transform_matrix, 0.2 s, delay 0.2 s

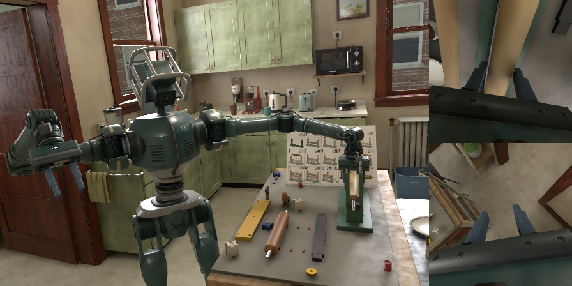R 531 -386 388, 62 17 -76, 26 -97 0, 45. L 430 638 112, 0 1 -100, -71 -70 0, 49. Base. Camera 1409 -360 655, -90 38 -23, 41 91 -10
right matrix: 0.738 0.259 0.623 0.531 0.198 -0.966 0.167 -0.386 0.645 0.000 -0.764 0.388; gripper: 0.045
left matrix: 0.700 -0.715 0.001 0.430 -0.715 -0.700 0.006 0.638 -0.004 -0.005 -1.000 0.112; gripper: 0.049
base: 0.000 0.000 0.000

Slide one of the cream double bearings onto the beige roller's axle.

left matrix: 0.698 -0.716 -0.003 0.430 -0.716 -0.698 0.010 0.638 -0.009 -0.005 -1.000 0.122; gripper: 0.055
